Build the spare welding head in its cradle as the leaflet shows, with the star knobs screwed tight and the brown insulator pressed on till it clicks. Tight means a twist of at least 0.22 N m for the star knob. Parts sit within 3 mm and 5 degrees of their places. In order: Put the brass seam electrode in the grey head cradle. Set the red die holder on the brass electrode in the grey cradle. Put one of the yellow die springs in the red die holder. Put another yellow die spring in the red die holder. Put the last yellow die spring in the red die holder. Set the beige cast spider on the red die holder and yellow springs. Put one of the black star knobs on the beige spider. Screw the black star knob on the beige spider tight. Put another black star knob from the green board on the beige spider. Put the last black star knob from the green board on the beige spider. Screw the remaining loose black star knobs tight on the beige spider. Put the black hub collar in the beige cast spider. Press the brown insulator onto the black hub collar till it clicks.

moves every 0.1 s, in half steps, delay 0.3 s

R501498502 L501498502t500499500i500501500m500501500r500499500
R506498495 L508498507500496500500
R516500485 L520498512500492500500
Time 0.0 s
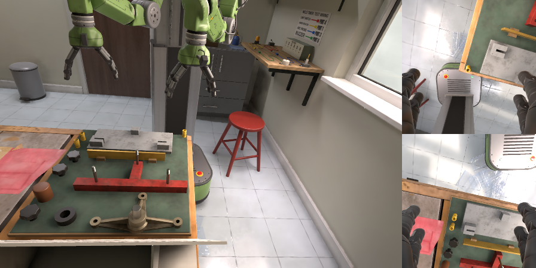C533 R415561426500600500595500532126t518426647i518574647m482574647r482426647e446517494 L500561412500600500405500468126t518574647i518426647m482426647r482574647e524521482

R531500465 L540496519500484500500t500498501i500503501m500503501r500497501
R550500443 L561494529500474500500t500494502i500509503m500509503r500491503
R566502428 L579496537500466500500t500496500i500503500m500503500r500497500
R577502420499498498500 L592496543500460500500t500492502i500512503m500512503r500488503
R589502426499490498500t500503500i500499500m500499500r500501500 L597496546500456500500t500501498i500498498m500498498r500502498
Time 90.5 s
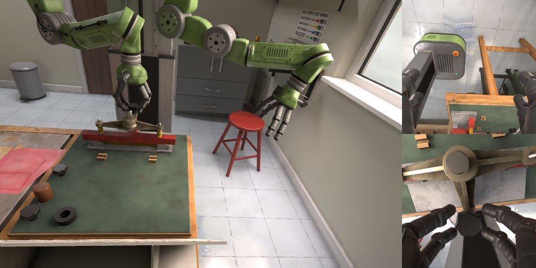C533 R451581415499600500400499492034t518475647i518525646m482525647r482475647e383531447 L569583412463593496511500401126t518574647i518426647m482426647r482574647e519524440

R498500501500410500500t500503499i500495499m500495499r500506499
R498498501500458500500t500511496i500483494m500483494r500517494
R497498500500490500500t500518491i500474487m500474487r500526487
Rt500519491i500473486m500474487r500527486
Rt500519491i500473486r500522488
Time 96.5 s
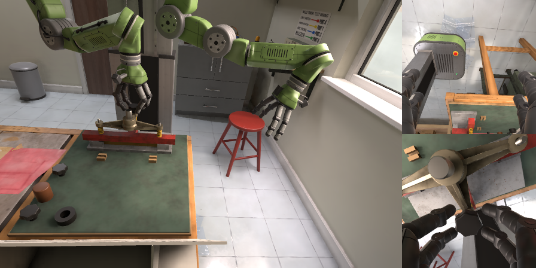C533 R451582415499600500401499514034t518475646i518525647m482525646r482475647e384536447 L569583412463593496511500401126t518574647i518426647m482426647r482574647e519524440

R498500501502384499500t500511500i500489500m500489500r500511500e498500501
R498498501502410499500t500503499i500495499m500495499r500505499
R497498500500458500500t500511496i500483494m500483494r500517494
R497500500t500518492i500473487m500473487r500527487
Rt500524489i500468482m500468483r500534481
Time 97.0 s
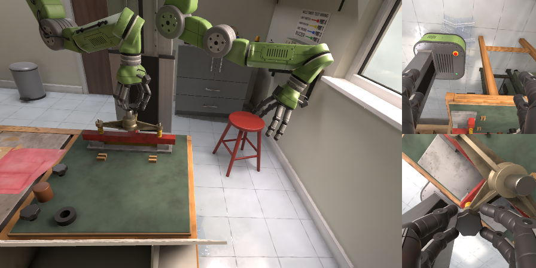C533 R451582415500600500443500418024t518480647i518521647m482521647r482479647e384536447 L569583412463593496511500401126t518574647i518426647m482426647r482574647e519524440

Rt500517493i500477489m500480491r500523489
Rt499514494i500479490m500484493r500517492
R500498500500508500500m500485493
R500498500500548500500i500480491
R500498500500592500500t499515493i500478490m500483492r500518492
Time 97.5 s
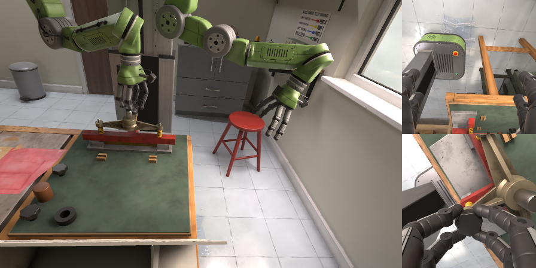C533 R451582415500600500459500409012t519485645i518514645m482511644r482488644e384536447 L569583412463593496511500401126t518574647i518426647m482426647r482574647e519524440

R500498500500612500500t499517492i500475488m500480490r500521490
R499498498500618500500t499519490i500472485m500477488r500524487
R499498498500618500500t499520490i500471484m500476487r500525486
R497500500498616501500m500477488r500525487
R497500500498616501500i500472485r500524487
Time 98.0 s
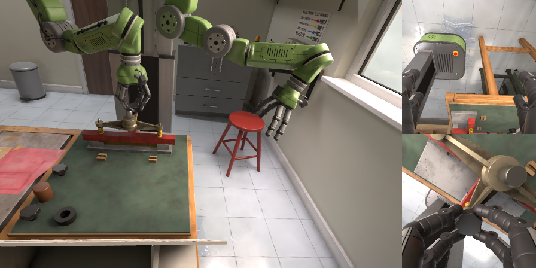C533 R451582415500600500416500446013t519485645i518514645m482511644r482488644e384539447 L569583412463593496511500401126t518574647i518426647m482426647r482574647e519524440

R497498500500616500500e502508499
R497498500500616500500e500498500
R497500500500616500500e500496500
R497498500500616500500m500479488e500498500
R497498500500616500500e500498500
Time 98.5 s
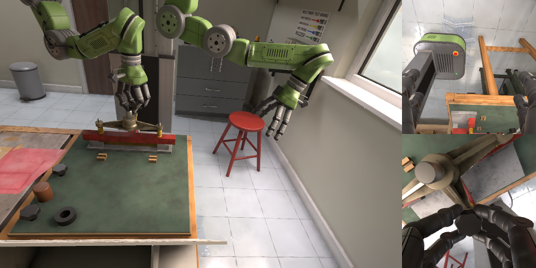C533 R452582415500600500414500551012t519485645i518514645m482510644r482488644e386544446 L569583412462593496511500401126t518574647i518426647m482426647r482574647e519524440

R496498501500618500500e500498500
R496498501500618500500i501473485m501479489r501523488e500500500
R496498501500616500500e498498501
R496498501500616500500e498498501
R496498501500616500500e500498500
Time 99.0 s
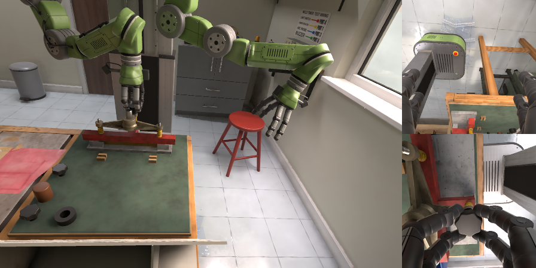C533 R452582415500600500507500600012t519485645i518514645m482511644r482488644e386544446 L569583412463593496511500401126t518574647i518426647m482426647r482574647e519524440

R496498501500616500500e498498501
R497498502500616500500e498498501
R497498502500616500500e498500501
R497498502499618498500e498500501
R497498502499616498500t499515493i501479490m501484492r501517492e498498501
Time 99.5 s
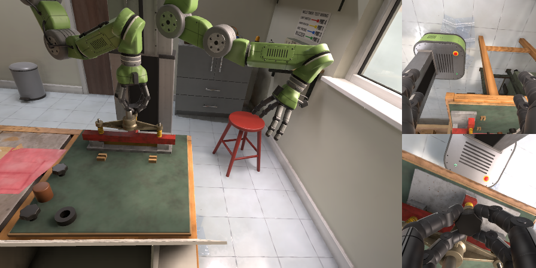C533 R452582414499600500592501538012t519485645i518514645m482511644r482489644e386544446 L569583412462593496511500401126t518574647i518426647m482426647r482574647e519524440

R497498502500616500500t500505498i500492497m500494498r500506498e498498501
R497498502500606500500t500499500i500501500m500501500r500499500
R500500503500566500500t500499500r500499500
R500500503500524500500t500498500i500501500m500501500r500499500
Rt500498500i500502500m500502500r500498500
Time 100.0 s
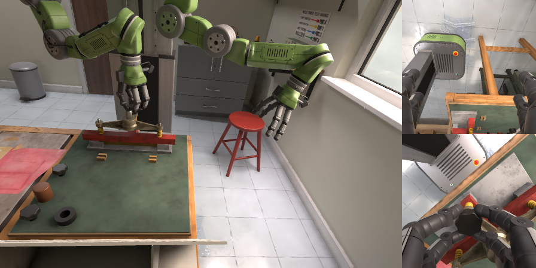C533 R451582415500600500575500434013t519485645i518514645m482511644r482488645e386544446 L569583412463593496511500401126t518574647i518426647m482426647r482574647e519524440

Rt499494500i500506500m500508500r500492500
Rt499492501i500508501m500512501r500489501
Rt499495501i500508501m500513502r500487502
R498498501500490500500i500504501m500507502r500493501
R497500500500452500500m500502501r500498500
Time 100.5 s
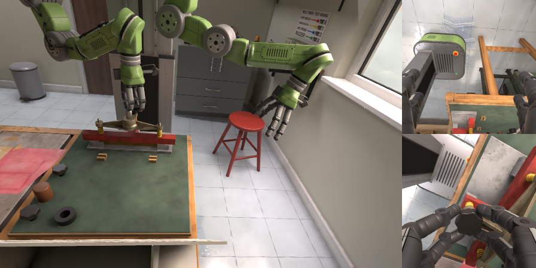C533 R451582415499600500552500415021t519481645i518518645m482515644r482485645e386545446 L569583412463593496511500401126t518574647i518426647m482426647r482574647e519524440

R497500500500412500500t500499500r500501500
R498500501500394500500
R498500501500390500500
R498500501500390500500
R498498501502392499500
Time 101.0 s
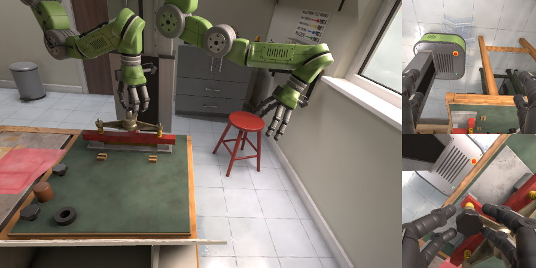C533 R451582415499600500578501438033t518476646i518525646m482525646r482474646e386543446 L569583412463593496511500401126t518574647i518426647m482426647r482574647e519524440

R498498501502392499500
R498500501500390500500
R498500501500390500500
R498500501500392500500e498496501
R498500501500392500500e500504500
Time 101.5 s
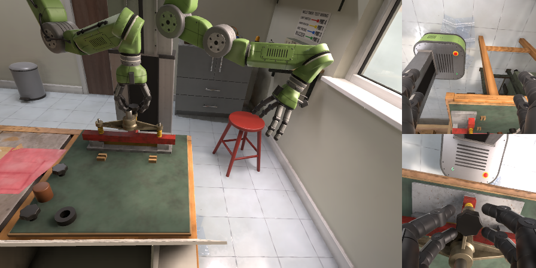C533 R451582415500600500593500537034t518475646i518525646m482525646r482475646e384538447 L569583412463593496511500401126t518574647i518426647m482426647r482574647e519524440

R498498501500390500500e500502500
R497498500500390500500e500500500
R497500500500392500500e500502500
R498500501500390500500e500500500
R498500501500390500500e498498501
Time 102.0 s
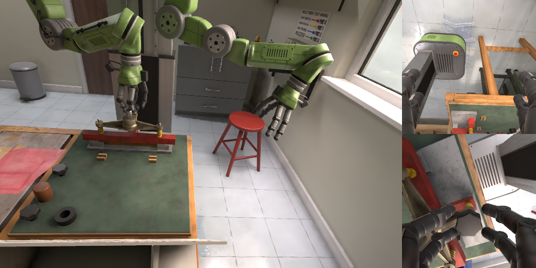C533 R451582415499600500513500599034t518475646i518525646m482525646r482475646e384536447 L569583412463593496511500401126t518574647i518426647m482426647r482574647e519524440

R498500501500390500500e500500500
R498500501500390500500e500502500
R498498501500392500500e500500500
R498498501500390500500e498500501
R498500501500390500500e500502500
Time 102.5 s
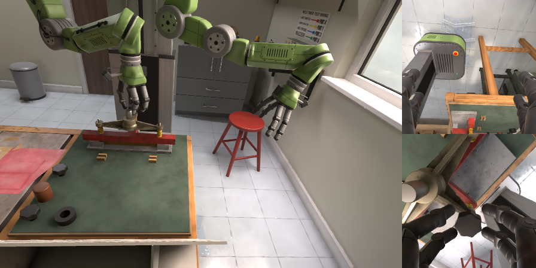C533 R451582415499600500421499561034t518475646i518525646m482525646r482475646e384536447 L569583412463593496511500401126t518574647i518426647m482426647r482574647e519524440

R498500501500390500500e500502500
R500500500502390499500e500500500
R499500498502390499500t500502500i500498500m500498500r500502500e498498501
R497498500500390500500t500508500i500492500m500492500r500507500
R498498501500398500500t500511500i500489500m500489500r500511500
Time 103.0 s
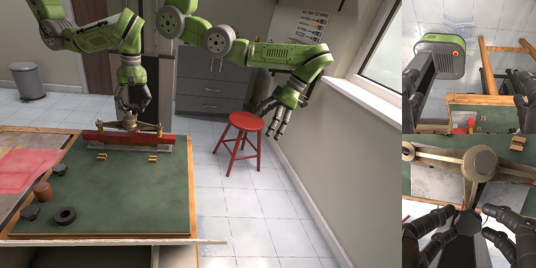C533 R451582415499600500407499462034t518475646i518525646m482525646r482475646e384537447 L569583412463593496511500401126t518574647i518426647m482426647r482574647e519525440

R498500501500438500500t500505499i500491498m500491498r500508498
R498500501499478498500t500501500i500499500m500499500r500501500
Rt500504499i500495499m500495499r500505499
Rt500514495i500481492m500482493r500518493
R498500501500510500500t500518492i500473487m500474488r500525488
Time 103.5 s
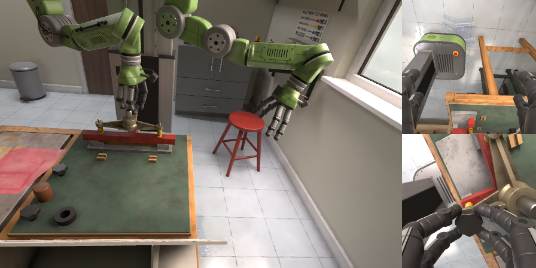C533 R451582415499600500472500404017t518483646i518516646m482517646r482483646e384534447 L569583412463593496511500401126t518574647i518426647m482426647r482574647e519524440

R498498501500550500500i500476489m500478490r500521491
R498498501500592500500t500516493m500481491r500518492
R500498500500612500500
R500498500500616500500t499517492i500475488m500481490r500519491
R500498500500616500500t499518492i500474487m500479490r500521490
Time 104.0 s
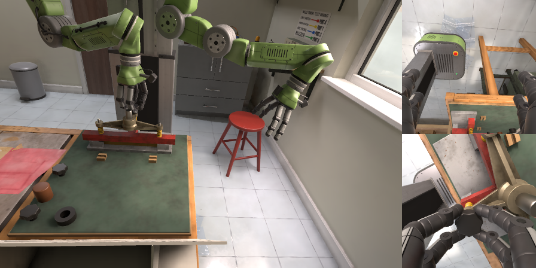C533 R451582415500600500458500409013t519486645i518514646m482512645r482488645e383535447 L569583412463593496511500401126t518574647i518426647m482426647r482574647e519524440

R499498498500616500500i500475488m500480490r500520491
R497498500500614500500t499517492r500519491
R497498500500616500500t499516493i500476489m500481492r500518492
R497498500500616500500i500477489m500482492e503508498
R497498500500616500500e502498499
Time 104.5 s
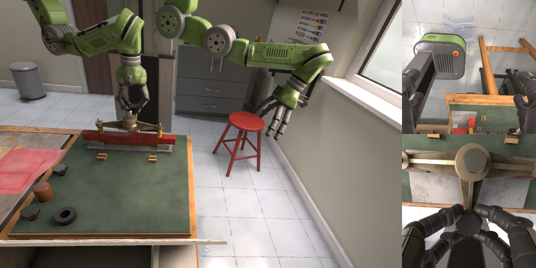C533 R451582415500600500400500495012t519486646i518514646m482511645r482488645e385541447 L569583412463593496511500401126t518574647i518426647m482426647r482574647e519524440

R497500500500616500500t499515493i500478490m500483492r500517492
R497500500500614500500t499515494m500484493r500516493e502500499
R497498500500614500500t499514494i500479491m500485493e498492501
R497498500500616500500r500515494e500496500
R496498501500616500500i500480491r500514494e500502500
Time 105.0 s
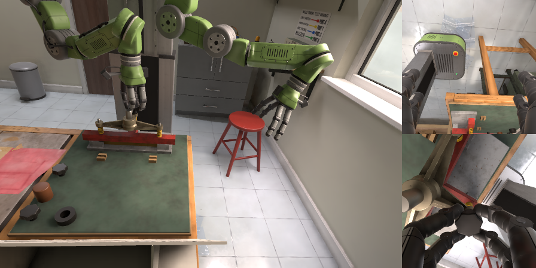C533 R452582415500600500451500587012t519486646i518514646m482511645r482488645e386545446 L569583412463593496511500401126t518574647i518426647m482426647r482574647e519524440

R496498501500616500500m500486493e500500500
R496500501500616500500t499513494i501481491m501486494e500498500
R496500501500616500500r501513495e498498501
R496498501500616500500i501481492m501487494e498500501
R497498502500616500500e498500501
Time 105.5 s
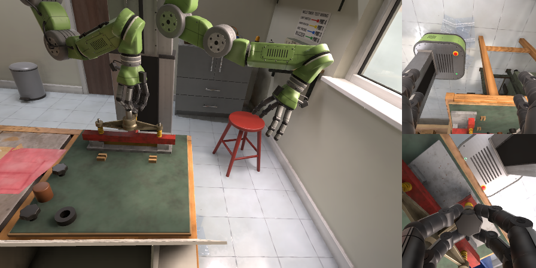C533 R452582415500600500556500583013t519486646i518514646m482512645r482488645e386544446 L569583412463593496511500401126t518574647i518426647m482426647r482574647e519524440

R497500502500616500500e498498501
R497500502500616500500e498498501
R497498502499616498500e498500501
R498498501499610498500t500514494i501481492m501486494r501510495
R498500501500568500500
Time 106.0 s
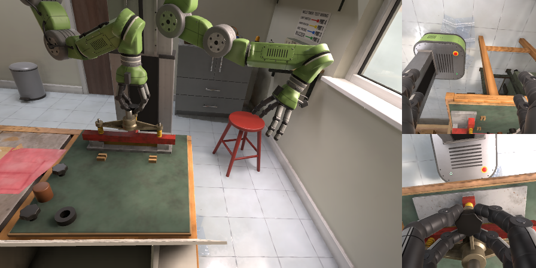C533 R451582415499600500599501488013t518485646i518514646m482512645r482489645e386544446 L569583412463593496511500401126t518574647i518426647m482426647r482574647e519524440

R498498501500526500500
Rt500516493i501481491m501485493
hold
Rt500513495i500485494m500488495r500507497
Rt500504499i500495498m500496499r500502499
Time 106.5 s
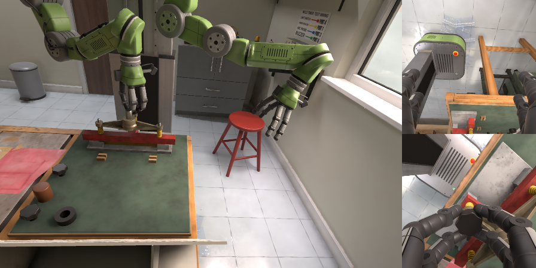C533 R451582415499600500566500425013t518484646i518514646m482512645r482490645e386545446 L569583412463593496511500401126t518574647i518426647m482426647r482574647e519524440

Rt500499500i500501500m500501500r500499500
Rt500499500i500501500m500501500r500499500
R500498503t500499500i500502500m500502500r500498500
Rt500498500i500502500m500502500r500497500
Rt500495499i500506500m500507500r500490500
Rt500490499i500512500m500511500r500482501
Rt500491500i500513500m500510501r500480502
